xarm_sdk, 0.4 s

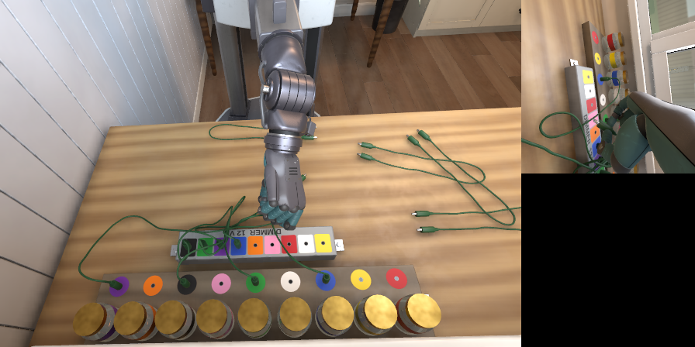R 735 102 83, 32 -48 -82, 83 56 -1, 0, tips 18 37 104, 20 57 103, 7 33 70, -8 28 63, -17 31 56. Base. Camera 964 145 582, -55 -11 -83, -13 99 -5
arm.set_servo_cartesian([734.6, 102.3, 83.0, -179.6, 35.4, 124.3])
arm.set_gripper_position(0)
arm.move_thumb(18.0, 36.8, 104.0)
arm.move_index(19.6, 57.4, 103.4)
arm.move_middle(7.1, 32.6, 69.7)
arm.move_ring(-8.0, 28.4, 63.4)
arm.move_little(-17.4, 31.1, 56.3)
base.move(0.0, 0.0, 0.0)

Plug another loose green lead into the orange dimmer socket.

arm.set_servo_cartesian([774.9, 75.2, 89.8, -179.8, 47.9, 123.7])
arm.set_gripper_position(1)
arm.move_thumb(19.9, 51.6, 93.9)
arm.move_index(21.7, 43.2, 93.8)
arm.move_middle(7.1, 32.7, 69.3)
arm.move_ring(-7.7, 28.4, 61.9)
arm.move_little(-16.7, 31.2, 56.9)
base.move(0.1, 0.0, 0.0)
